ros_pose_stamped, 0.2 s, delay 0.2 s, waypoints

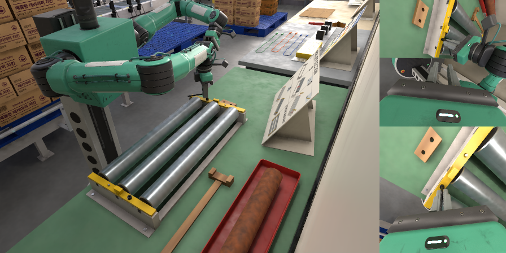R 473 167 941, 1 1 -100, 57 -82 0, 5. L 437 299 1053, -1 -71 -71, -1 -71 71, 24. Base. Camera 856 -779 1517, -36 72 -59, 91 41 -6
right_pose: {position: {x: 0.4734, y: 0.1672, z: 0.9413}, orientation: {x: -0.954, y: -0.300, z: -0.004, w: 0.004}}
right_gripper: {position: 0.0053}
left_pose: {position: {x: 0.4374, y: 0.2990, z: 1.0528}, orientation: {x: 0.924, y: -0.005, z: -0.003, w: 0.381}}
left_gripper: {position: 0.0237}
base: {forward: 0.0000, left: 0.0000, turn_left: 0.000}

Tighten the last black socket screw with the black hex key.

right_pose: {position: {x: 0.4722, y: 0.1705, z: 0.9403}, orientation: {x: -0.997, y: -0.072, z: -0.004, w: 0.005}}
right_gripper: {position: 0.0005}
left_pose: {position: {x: 0.4375, y: 0.2986, z: 1.0529}, orientation: {x: 0.925, y: -0.006, z: -0.004, w: 0.381}}
